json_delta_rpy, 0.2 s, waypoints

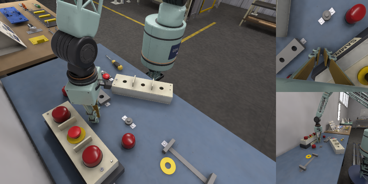R 215 -751 29, -1 1 -100, 66 -75 -1, 17. Base. Camera 557 -882 569, -43 52 -74, 71 70 8

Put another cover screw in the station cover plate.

{"arm": {"position": {"x": 0.0, "y": 0.0, "z": -5.0}, "rotation": {"roll": -0.1, "pitch": -0.2, "yaw": 1.0}}}
